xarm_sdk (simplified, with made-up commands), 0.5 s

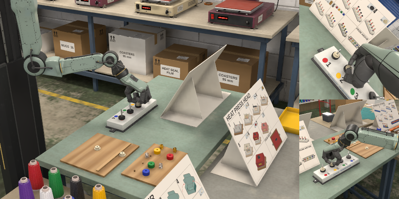R 460 268 52, 0 0 -100, 94 34 0, 4, tips 22 38 129, 24 70 131, 8 53 83, -13 49 74. Base. Camera 1587 -1248 988, -52 74 -43, 82 57 -2
arm.set_servo_cartesian([460.4, 268.2, 51.6, -179.8, -0.1, 110.0])
arm.set_gripper_position(29)
arm.move_thumb(22.1, 38.0, 128.9)
arm.move_index(24.3, 69.5, 130.5)
arm.move_middle(8.1, 52.7, 83.0)
arm.move_ring(-13.2, 49.4, 73.6)
base.move(0.0, 0.0, 0.0)

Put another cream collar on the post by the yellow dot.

arm.set_servo_cartesian([460.4, 268.1, 51.4, -179.8, -0.1, 110.0])
arm.set_gripper_position(88)
arm.move_thumb(22.1, 31.4, 128.9)
arm.move_index(23.2, 76.3, 130.8)
arm.move_middle(8.1, 52.7, 83.4)
arm.move_ring(-13.2, 49.4, 74.4)
base.move(0.1, 0.0, 0.0)
